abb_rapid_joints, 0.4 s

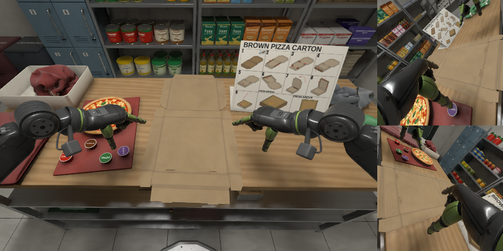R joints 23 60 -21 125 74 -57 -6, 432 -191 152, 18 20 -96, 65 71 27, 72, tips 15 -12 123, 16 106 124, 7 44 74, -10 40 66, -21 39 60. L joints 24 58 -21 124 74 -58 -7, 437 186 155, 18 -21 -96, -64 72 -28, 72, tips 15 12 123, 16 -106 124, 7 -44 74, -10 -40 66, -21 -39 60. Torso joints 430. Base. Head 0 49. Camera 100 0 577, 66 0 -75, 0 -100 0
T_ROB_R: MoveAbsJ [22.7,59.9,-21.0,124.8,74.0,-56.5,-5.6], vmax, fine, tool0;
T_ROB_R: g_MoveTo 72.0;
T_ROB_R: Set_thumb [15.1,-12.3,123.0];
T_ROB_R: Set_index [15.5,105.6,123.8];
T_ROB_R: Set_middle [6.5,43.9,74.4];
T_ROB_R: Set_ring [-10.0,39.9,66.4];
T_ROB_R: Set_little [-21.3,39.0,59.8];
T_ROB_L: MoveAbsJ [24.2,57.8,-21.0,123.6,74.5,-58.2,-7.0], vmax, fine, tool0;
T_ROB_L: g_MoveTo 71.9;
T_ROB_L: Set_thumb [15.1,12.3,123.0];
T_ROB_L: Set_index [15.5,-105.5,123.8];
T_ROB_L: Set_middle [6.6,-43.7,74.4];
T_ROB_L: Set_ring [-10.0,-40.0,66.2];
T_ROB_L: Set_little [-21.0,-38.7,60.0];
Set_torso [430.3];
Set_base [0.0,0.0,0.0];
Set_head [-0.1,48.7];

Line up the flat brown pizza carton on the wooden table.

T_ROB_R: MoveAbsJ [32.7,46.7,-32.7,108.9,68.8,-61.5,-14.3], vmax, fine, tool0;
T_ROB_R: g_MoveTo 71.5;
T_ROB_R: Set_thumb [14.9,-12.0,123.1];
T_ROB_R: Set_index [15.7,105.7,124.2];
T_ROB_R: Set_middle [6.3,43.9,75.0];
T_ROB_R: Set_ring [-10.1,40.0,66.3];
T_ROB_R: Set_little [-20.5,38.7,60.2];
T_ROB_L: MoveAbsJ [35.9,43.1,-34.1,105.7,69.5,-63.5,-17.1], vmax, fine, tool0;
T_ROB_L: Set_thumb [15.0,11.9,123.1];
T_ROB_L: Set_index [15.5,-105.6,124.0];
T_ROB_L: Set_middle [6.3,-43.8,75.0];
T_ROB_L: Set_ring [-10.1,-40.0,66.2];
T_ROB_L: Set_little [-20.7,-38.7,59.8];
Set_base [0.1,0.0,0.0];
Set_head [0.0,48.6];
